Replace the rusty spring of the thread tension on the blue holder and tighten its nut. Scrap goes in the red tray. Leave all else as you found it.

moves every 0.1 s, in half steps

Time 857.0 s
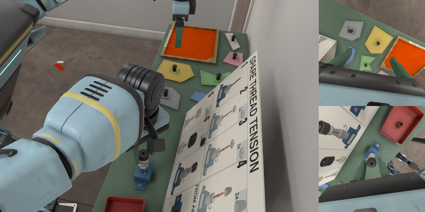C543 R494628343500600500426500432033e450567282 L519607451501600501506499600110e454563491

R500500500500384500500
R500500500499382497500e502512496
R500500500499384497500
R500500500498384499500
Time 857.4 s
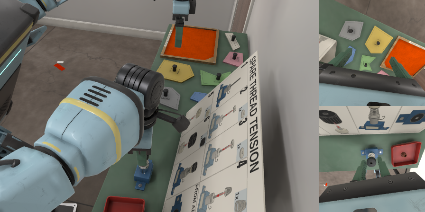C543 R494628343500600500505500400033e450570281 L519607451501600501506499600110e454563491

R500502500498382499500e503512499
R500500500500382500500
R500500500500384500500
R500500500498384499500e503512499
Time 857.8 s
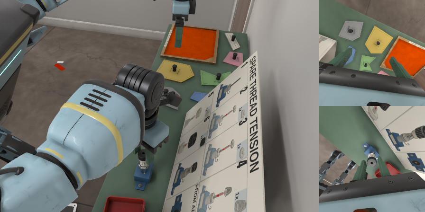C543 R494628343500600500581500442033e451574280 L519607451501600501506499600110e454563491

R500500500498384499500
R501500503500382500500
R500500500500382500500e502506501
R501498498498384499500
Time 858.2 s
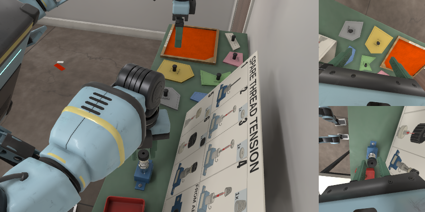C543 R494628344500600500597500526033e451576280 L519607451501600501506499600110e454563491

R500500500498384499500
R500500500498382499500
R500502500500382500500e502506501
R500500500500384500500
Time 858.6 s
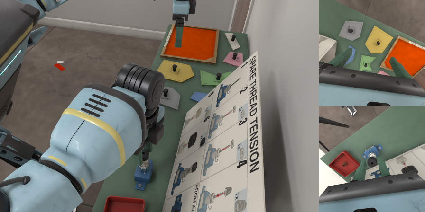C543 R494628343500600500541500591033e452578280 L519607451501600501506499600110e454563491

R500500500498384499500
R500500500498384499500
R500500500500386500500
R500500500500406500500e500500500
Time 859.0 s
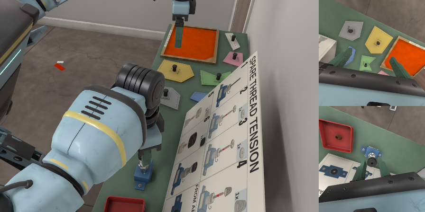C543 R494628343500600500466500594033e452580280 L519607451501600501506499600110e454563491

R500500500500438500484
R500500500500490500500
R500502500500538500500
R500502500500580500500
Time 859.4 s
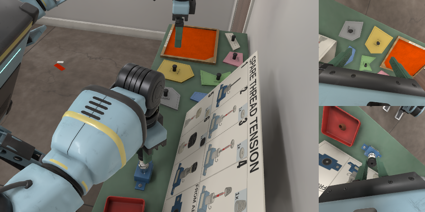C543 R494628343500600500445500584025e452580280 L519607451501600501506499600110e454563491

R500502500500606500500
R500502500500616500500e500490500
R501502498502618501490
R501502498502616501500
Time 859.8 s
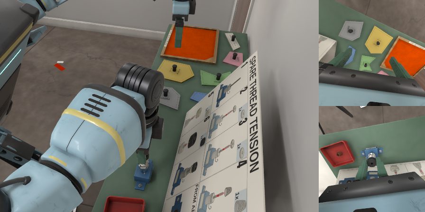C543 R494628344500600500526500597025e452578280 L519607451501600501506499600110e454563491

R501502498502616501500e496490498
R501502498502616501500
R501502498502618501500
R499502497502618501500e496490498
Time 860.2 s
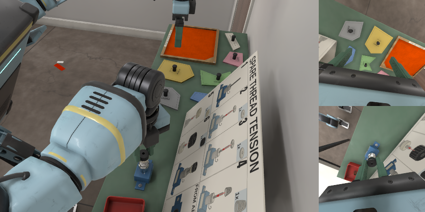C543 R494628344500600499591501541025e452576281 L519607451501600501506499600110e454563491

R499502497503616499500
R499502497502616501500
R499502497500618500500e497486501
R499502497500618500500
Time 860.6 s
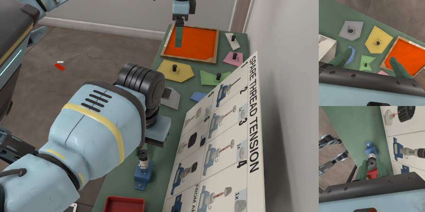C543 R494628344500600500589500455025e451574281 L519607451501600501506499600110e454563491

R499502497502616501500
R499502497502616501500e497488501
R497502496501616503500
R496502498501618503500
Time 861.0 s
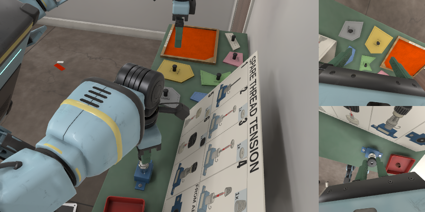C543 R494628344501600500533500406025e451571281 L519607451501600501506499600110e454563491

R496502498501618503500e498486504
R498502499501616503500
R498502499502614501500
R498502499502616501500e494484499
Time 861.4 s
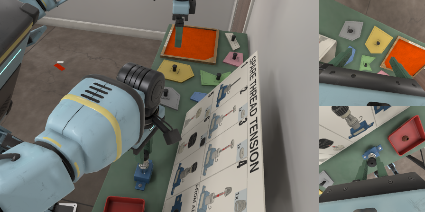C543 R494628344500600499439500421025e450568282 L519607451501600501506499600110e454563491

R498502499504618502500
R498502499502618501500
R498502499502612501500e495482502
R498502499502592501500
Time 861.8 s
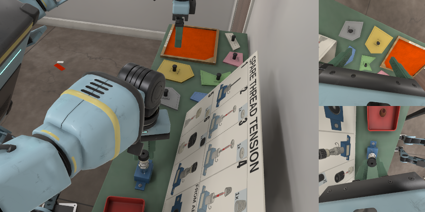C543 R494628343500600500400500496025e449564282 L519607451501600501506499600110e454563491

R498502499500566500500
R498502499500536500500
R498502499500512500500
hold
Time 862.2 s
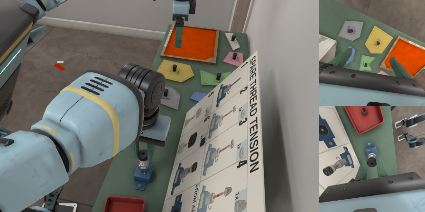C543 R494628343500600500404500528025e449563283 L519607451501600501506499600110e454563491

hold
R500500500500500500500
hold
hold
hold
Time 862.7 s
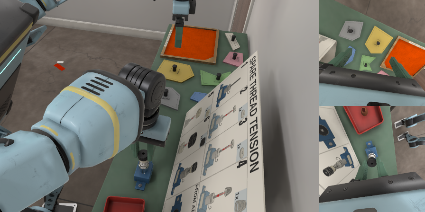C543 R494628343500600500404500529025e449563283 L519607451501600501506499600110e454563491

R498502499500474500510
R498502499500446500509
R500502500501418498500
R500500500499396497500
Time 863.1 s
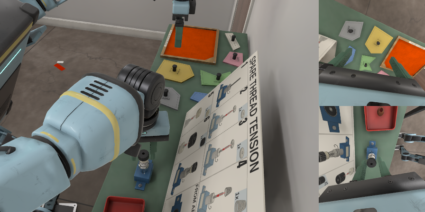C543 R494629343500600500402500481034e449565282 L519607451501600501506499600110e454563491

R500500500498388499500
R500500500498386499500e503510499
R502500501500384500500
R500500500500384500500
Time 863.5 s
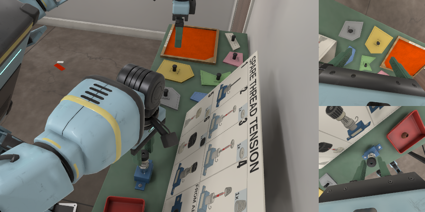C543 R494629344500600500451500413034e450568281 L519607451501600501506499600110e454563491

R500500500498384499500
R500500500499386497500e501506498
R500500500500386500500
R500498500500384500500
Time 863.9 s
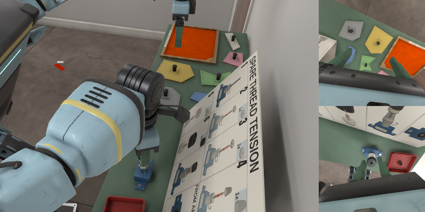C543 R494629343500600500536500407034e450571281 L519607451501600501506499600110e454563491

R500500500498384499500
R500502500498386499500
R500500500500386500500e501508498
R500500500500386500500
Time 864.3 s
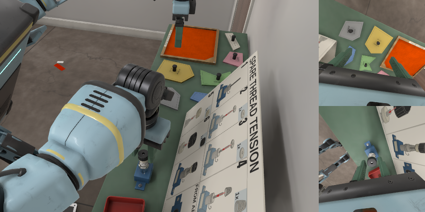C543 R494629343500600500594500467034e451574280 L519607451501600501506499600110e454563491

R500500500501386498500
R500502500500384500500
R500500500498384499500e502506501
R500500500498388499500
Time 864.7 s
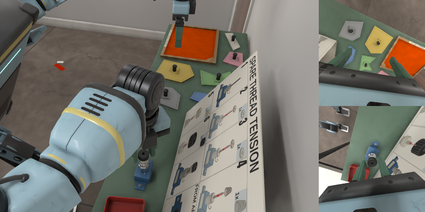C543 R494629343500600500586500551034e451576280 L519607451501600501506499600110e454563491

R500498500498408499500
R500500500500438500481
R500500500500488500500
R500502500500534500500
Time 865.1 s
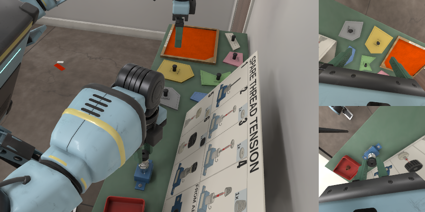C543 R494629344500600500564500577026e452578280 L519607451501600501506499600110e454563491

R499500497500572500500e499492502
R499500497502594501500
R499502497502604501500e497486501
R499502497502606501500
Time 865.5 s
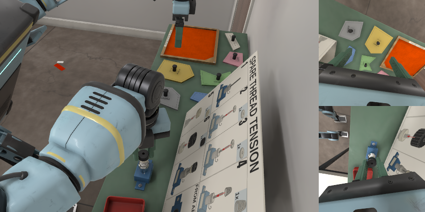C543 R494629344500600500599500513025e451575280 L519607451501600501506499600110e454563491

R499502497502606501500
R499502497502606501500
R499502497501606503500
R499502497501606503500e497486501
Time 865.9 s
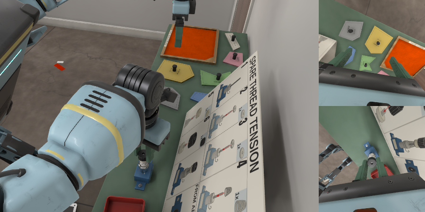C543 R494629344500600500580500440025e451574280 L519607451501600501506499600110e454563491

R499502497501606503500
R499502497501604503500
R498502499501596503500
R498502499501588503500
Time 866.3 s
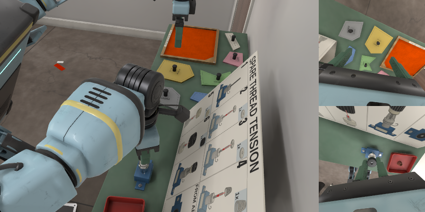C543 R494629344501600500518500402025e451572281 L519607451501600501506499600110e454563491

R498502499501578503500e497488501
R498502499502570501500
R498502499502568501500
R498502499502566501500
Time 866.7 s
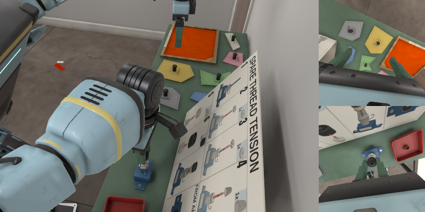C543 R494629344501600499465500406025e450570281 L519607451501600501506499600110e454563491

R498502499502566501500
R498502499502566501500
R498502499502568501500e496488500
R498502499502568501500
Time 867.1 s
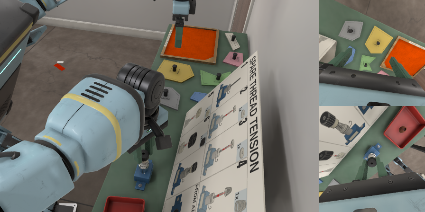C543 R494629344500600499424500435025e450568282 L519607451501600501506499600110e454563491

R498502499502566501500
R498502499502566501500
R498502499502568501500
R498502499502566501500
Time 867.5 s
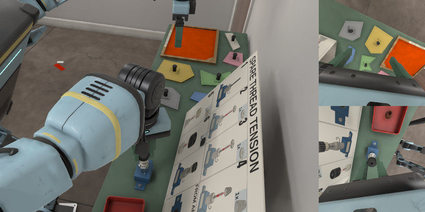C543 R494629344500600500402500479025e450566282 L519607451501600501506499600110e454563491

R498502499502550501500
R500500500500498500500
hold
hold
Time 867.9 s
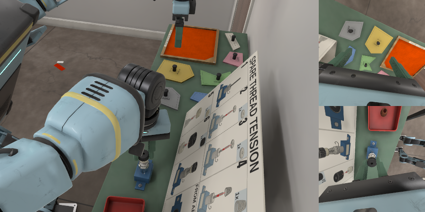C543 R494629344500600500401500484025e450566282 L519607451501600501506499600110e454563491

hold
hold
R500500500500498500515
hold
hold
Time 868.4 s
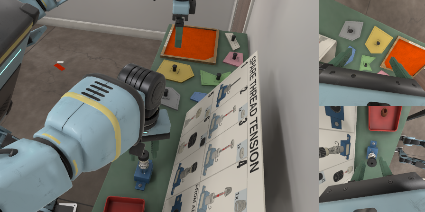C543 R494629344500600500401500483040e450566282 L519607451501600501506499600110e454563491

hold
hold
R500490500
R500474500
R496456500
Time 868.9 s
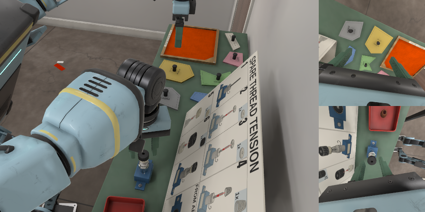C543 R494625344500600500401500483040e449565282 L519607451501600501506499600110e454563491

R487442502500500500510
R468438505
R447444510500500500509
R437454512
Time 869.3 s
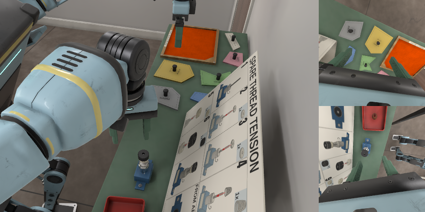C543 R486612345500600500401500483057e446559281 L519607451501600501506499600110e454563491

R439462513e479468493
R451470510
R467480507
R482490504499500502500
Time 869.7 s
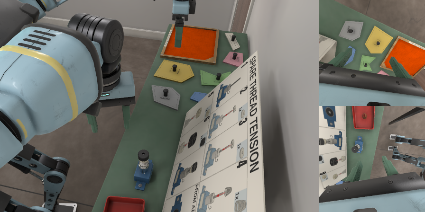C543 R476606347500600500401500483057e442554279 L519607451501600501506499600110e454563491

R495496502499500502503
R500500500500500500500
hold
hold
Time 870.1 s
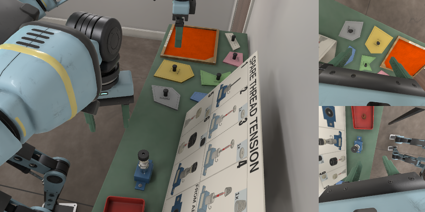C543 R476606347500600500401500483060e442553279 L519607451501600501506499600110e454563491

hold
hold
hold
hold
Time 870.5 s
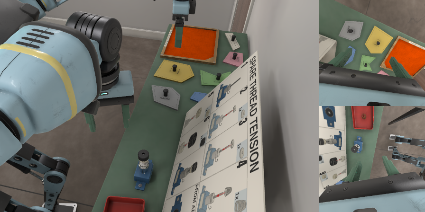C543 R476606347500600500401500483060e442553279 L519607451501600501506499600110e454563491

hold
hold
hold
hold
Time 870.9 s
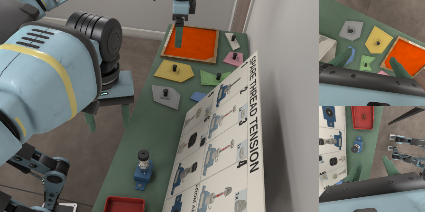C543 R476606347500600500401500483060e442554279 L519607451501600501506499600110e454563491

done
